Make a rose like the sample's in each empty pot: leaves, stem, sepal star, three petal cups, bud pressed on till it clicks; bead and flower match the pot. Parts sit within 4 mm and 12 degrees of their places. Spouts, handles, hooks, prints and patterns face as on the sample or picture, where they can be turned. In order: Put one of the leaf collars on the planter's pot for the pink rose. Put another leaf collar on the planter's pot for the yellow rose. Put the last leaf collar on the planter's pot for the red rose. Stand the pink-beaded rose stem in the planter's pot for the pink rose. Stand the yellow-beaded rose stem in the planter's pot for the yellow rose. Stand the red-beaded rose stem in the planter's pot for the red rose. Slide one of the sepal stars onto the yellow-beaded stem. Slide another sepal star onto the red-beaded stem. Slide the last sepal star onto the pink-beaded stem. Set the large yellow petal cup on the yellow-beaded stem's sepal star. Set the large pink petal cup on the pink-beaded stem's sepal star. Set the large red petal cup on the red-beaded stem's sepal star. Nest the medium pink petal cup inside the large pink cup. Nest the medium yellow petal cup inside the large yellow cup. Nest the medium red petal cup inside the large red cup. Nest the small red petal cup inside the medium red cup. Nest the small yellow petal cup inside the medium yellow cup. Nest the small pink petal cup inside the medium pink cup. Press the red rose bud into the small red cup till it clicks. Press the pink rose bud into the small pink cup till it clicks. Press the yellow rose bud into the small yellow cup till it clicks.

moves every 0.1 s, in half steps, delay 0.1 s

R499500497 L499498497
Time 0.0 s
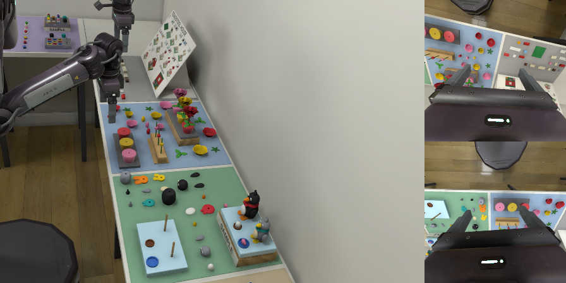C536 R448684521500600500460500591110e387657459 L440673621500600500459500591110e372576633

B500501497
R499498497 B501504490
B502507480
B503511469
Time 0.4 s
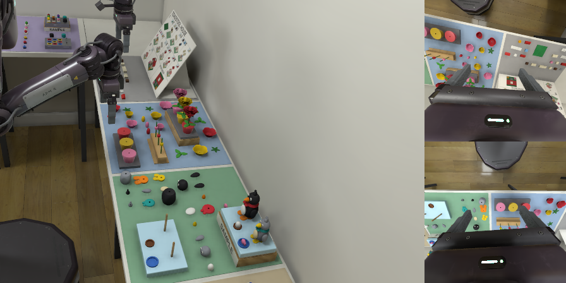C536 R448684520500600500461500592110e387657459 L442673620500600500461500592110e374576633

B505514460
B506517451
B507520444
B507522437
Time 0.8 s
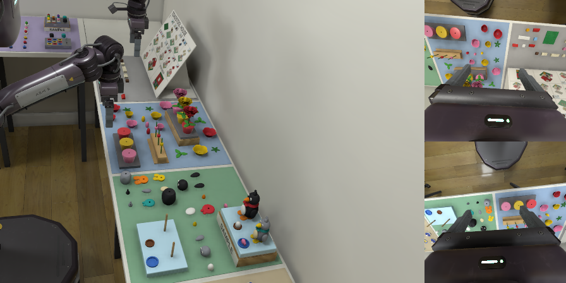C536 R449684515500600500474500597110e381657462 L456673615500600500474500597110e388576636

B508524431
B509525427
B509527423
B510527421
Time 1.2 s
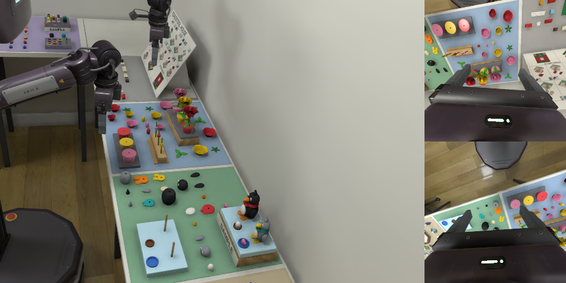C536 R448684506500600500495500600110e372657468 L477673602500600500495500600110e415576638

B510527420
L497498498 B510527422
B509527424
B509526427
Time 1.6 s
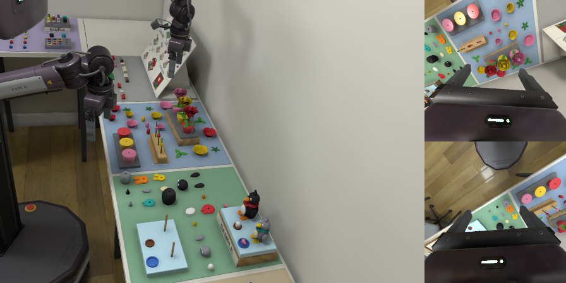C536 R446684496500600500519500598110e362657478 L497673583500600500519500598110e445576632

B508524431
B507521437
B506519444
B506517452
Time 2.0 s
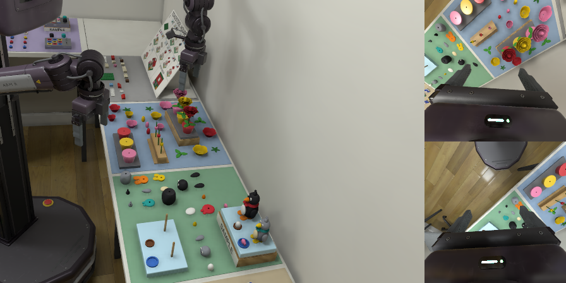C536 R442684489500600500539500592110e356657489 L510673563500600500539500592110e470576622

B505514461
B503510470
B502507479
B501504489
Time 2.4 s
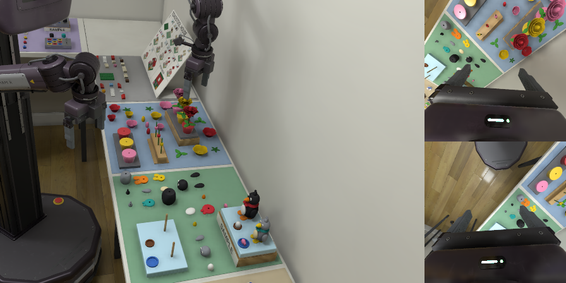C536 R440684485500600500549500587110e354657495 L515673551500600500549500587110e483576613

hold
hold
hold
hold
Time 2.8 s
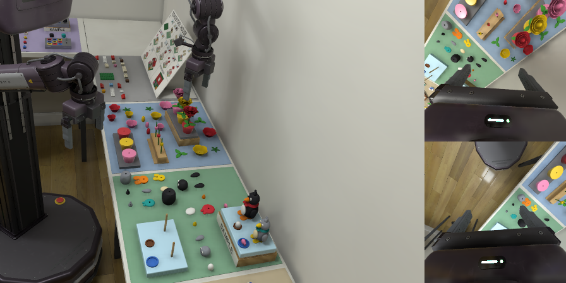C536 R439684484500600500550500587110e353657496 L515673550500600500550500587110e485576612

hold
R498504499 L498504499
R497518501e504518500 L496518500e502520494
R496536500e503536499 L496534500e500536496
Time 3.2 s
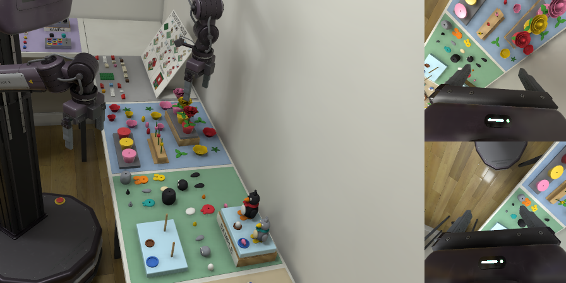C536 R439685484500600500550500587110e354657496 L515674550500600500550500587110e485576611

R496546500e503544499 L496544500e500546496
R498546499e503542499 L498542499e502544494
R498540499e504542500 L498538499e500542496
R496526500e509540501 L498526499e501536498
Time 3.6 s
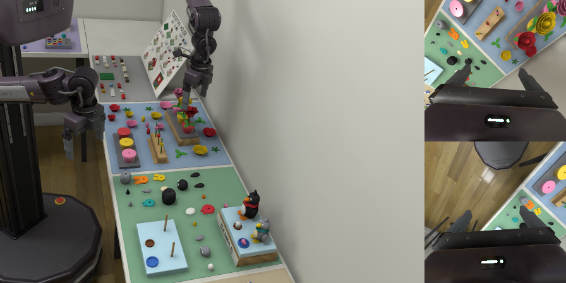C536 R439695484500600500550500587110e353665496 L515684550500600500550500587110e485585611

R496510500 L496510500
hold
hold
hold
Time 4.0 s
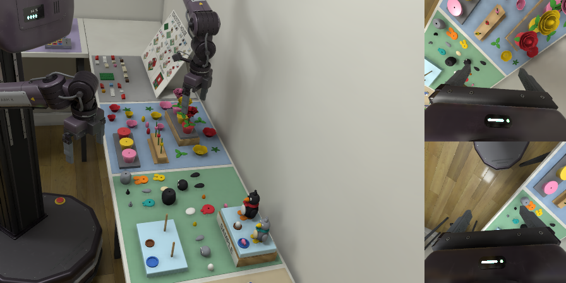C536 R439697484500600500550500587110e354671496 L515686550500600500550500587110e485589612

hold
hold
L487506499
L459520497504498500500
L425538495506494502500e503530495
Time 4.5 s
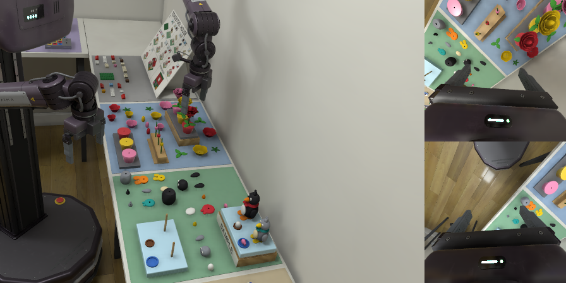C536 R439698484500600500550500587110e354670496 L514687550500600500550500587110e485589612

L496498500500500500500e502500494
Le500484496
hold
hold
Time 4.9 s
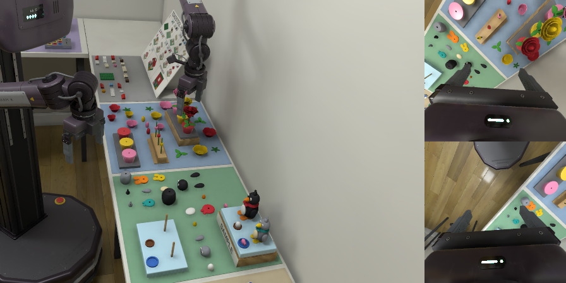C536 R439698484500600500550500587110e354670496 L511688550500600501549499587110e485590612

hold
R495500497500502500500
R489502481500512500500
R483506463500524500500
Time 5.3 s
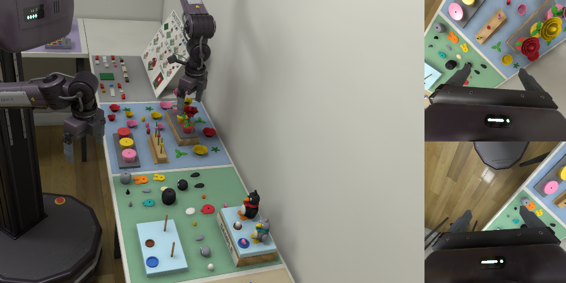C536 R439698484500600500550500586110e354670496 L511689550499600501549499587110e485590612

R481508452500532500500 L498498499
R478510448500536500500
R478510445500538500500
R476510444500538500500
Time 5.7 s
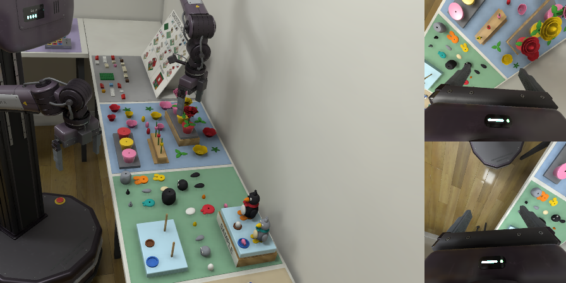C536 R435700473499600500571500571110e351670495 L512688550499600501549499587110e485590611

R476510444498536499500
R478508445498536499500
R478508445500538500500
R478510448500536500500
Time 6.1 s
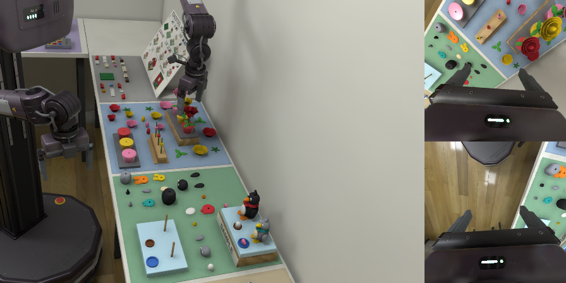C536 R431702461500600500588500548110e349670494 L511688550499600501549499587110e485590612

R481508452500532500500
R483506460500526500500
R488504478498516499500
hold
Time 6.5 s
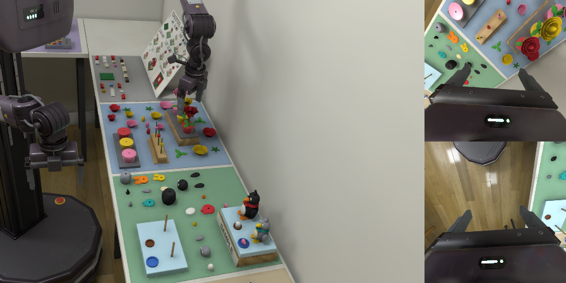C536 R427704452500600501596500527110e349670494 L512688550499600501549499587110e485590612

R497498501500500500500
hold
R498500499
hold
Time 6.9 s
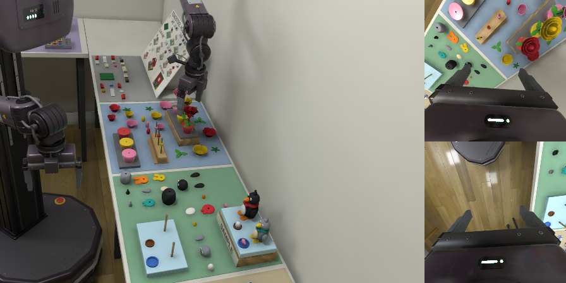C536 R427704451500600500597500526110e349670493 L511688550499600501549499587110e485590612

L487504499
L462518497503498499500
L428532497506494502500e503530495
L401542496506492502500e502544497
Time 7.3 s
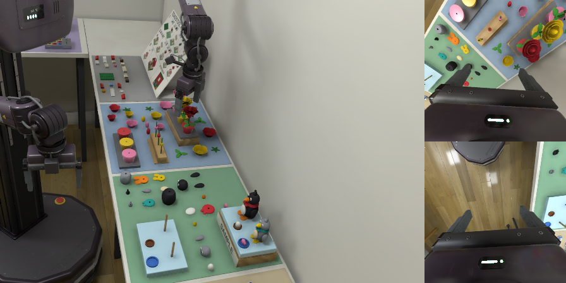C536 R427704451500600500597500526110e349670493 L508690550499600502549499587110e485591612

L378546498504490500500e499554497
L366540498503490499500e496558502
L365530499498488499500e492558505
L376518497495488497500e491552506
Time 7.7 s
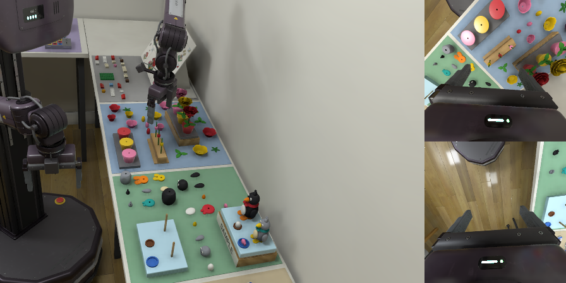C536 R427704451500600500597500526110e349670493 L483700549499600506543495590110e485602612

L394506499492490497500e490542508
L420500499493492500500e491532506
L453498499496494500500e494524506
L479498499e498512503
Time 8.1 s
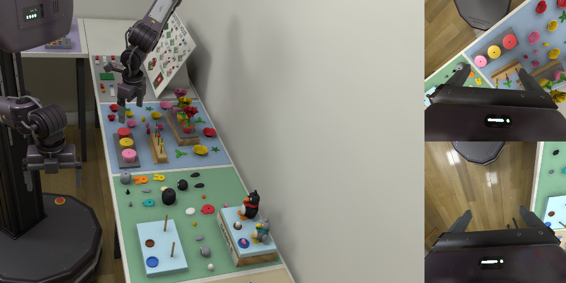C536 R427704451500600500597500526110e350670493 L459702548500600501535499594110e482613614

hold
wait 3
L497498501
hold
L497498501
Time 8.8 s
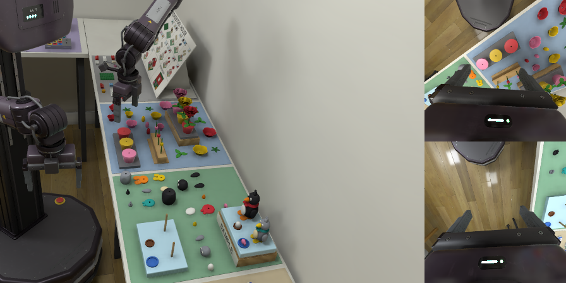C536 R427704451500600500597500526110e350670493 L458702548500600500534500594110e482613614

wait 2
L518500502500500500460
L540502504500500500460e500482514
L563502505500500500460e500476514
L579502506e498482515
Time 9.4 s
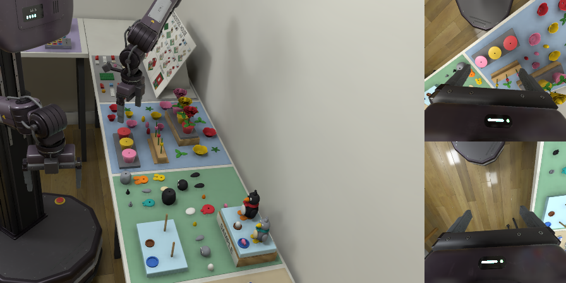C536 R427704451500600500597500526110e350670493 L462702549500600500534500594110e482611615

L592508509500500500460e496490514
L599516509500500500469e499492509
L600528507
L596542507
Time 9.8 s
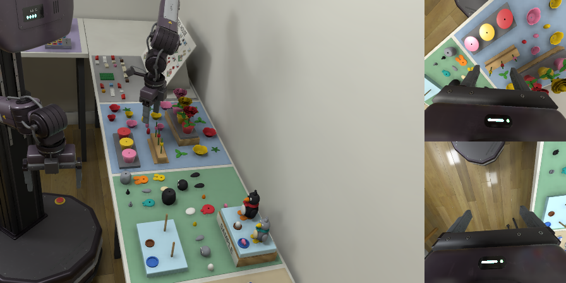C536 R427704451500600500597500526110e350670493 L482705550500600500534500594062e481608618

L581556507
L567566507
L552574505
L538576503
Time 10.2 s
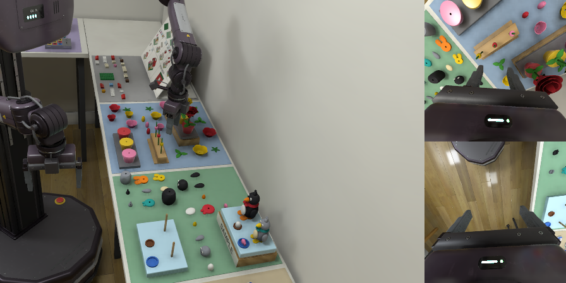C536 R427704451500600500597500526110e350670493 L502717552499600501534500594054e483612614

L525564502
L514550500
L507536500498498499500
L502526501
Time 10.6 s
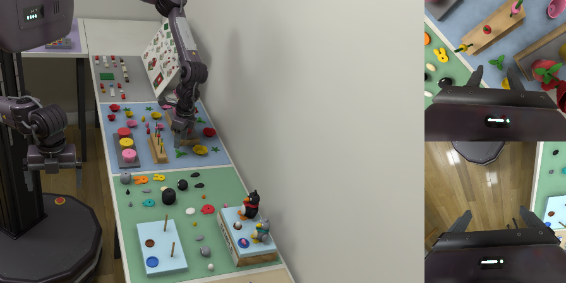C536 R427704451500600500597500526110e349670493 L508731552499600501534500594054e483619607

L500514500
hold
hold
L498498499
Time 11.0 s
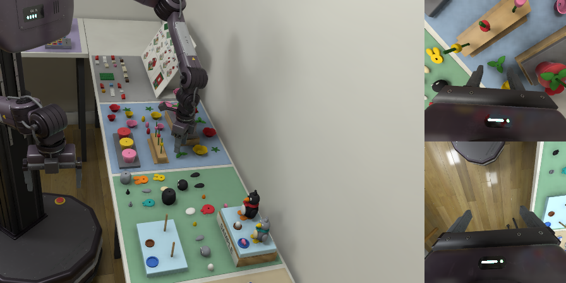C536 R427704451500600500597500526110e349670493 L509735553500600500533500594054e482621606

hold
hold
L497498501
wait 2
L497510501
L497524501500502500500
L496534500
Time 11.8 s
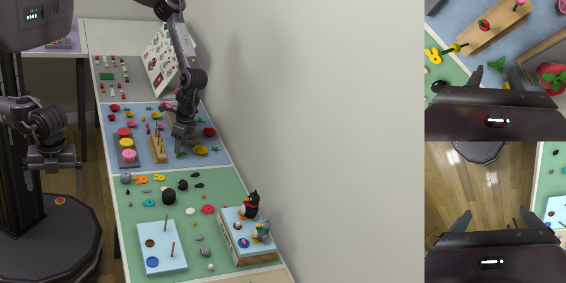C536 R427704451500600500597500526110e349670493 L509737553500600500534500594054e482622606

L497534501500502500500
L497526501
L497516501
hold
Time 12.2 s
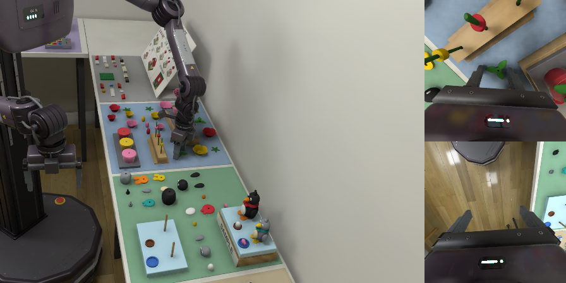C536 R427704451500600500597500526110e349670493 L509744553499600500535500594054e481626602

hold
L499500502498500499497
hold
hold
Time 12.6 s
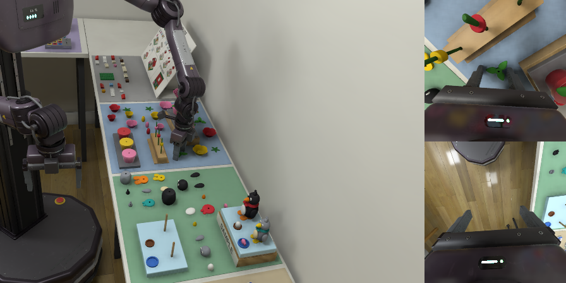C536 R427704451500600500597500526110e349670493 L509744553500600499535501594053e481626602

hold
hold
L498500499500500500497
hold
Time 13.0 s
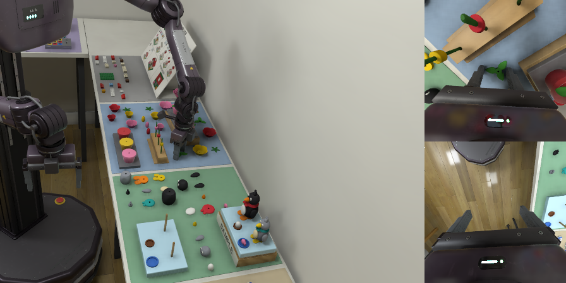C536 R427704451500600500597500526110e349670493 L509744553500600500535500594047e481626602

L497498498500500500497
hold
L498498499500500500497
hold
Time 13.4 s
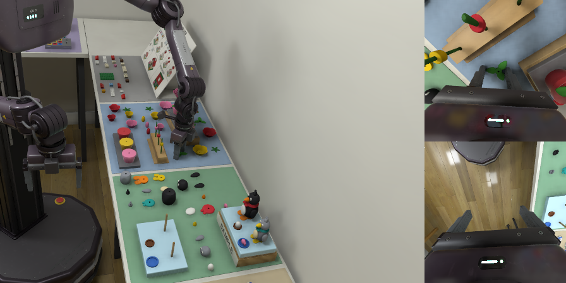C536 R427704451500600500597500526110e350670493 L509744553500600500535500594045e481626602

hold
hold
hold
L497476501
L496450500500502500500
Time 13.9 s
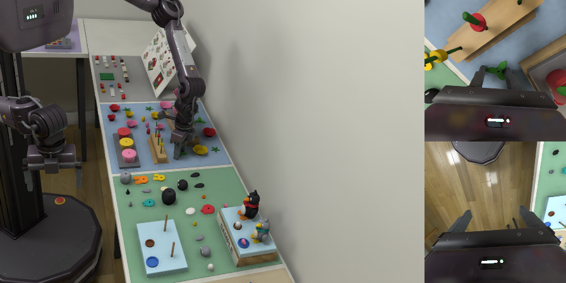C536 R427704451500600500597500526110e349670493 L509744553500600500535500594044e481626602

L492426497500508500500e510458525
L486412496500514500500e509450530
L479410492500522500500e507456526
L471420489500528500500e504464519
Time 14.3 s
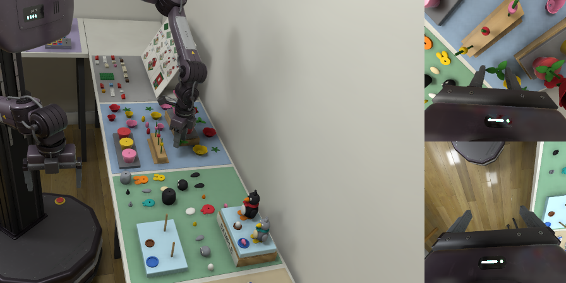C536 R427704451500600500597500526110e349670493 L507727552500600499542500591044e483618608

L466438486500534500500
L466454486500536500500
L465470485502538501500
L464480486502538501500
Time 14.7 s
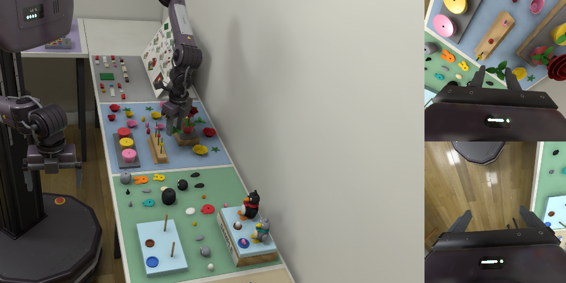C536 R427704451500600500597500526110e349670493 L501715549500600499564500577044e483611612

L465488485500536500500
L465492485500536500500
L465494487500538500500
L466496486500538500500
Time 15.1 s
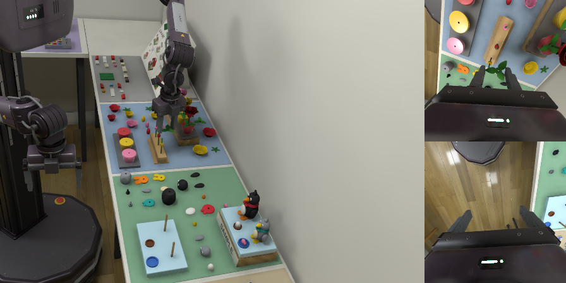C536 R427704451500600500597500526110e349670493 L492713545500600500585500553044e484610611

L466500486500536500500e506496483
L465502485500536500500e507496478
L463506484500536500500
L462512485500536500500
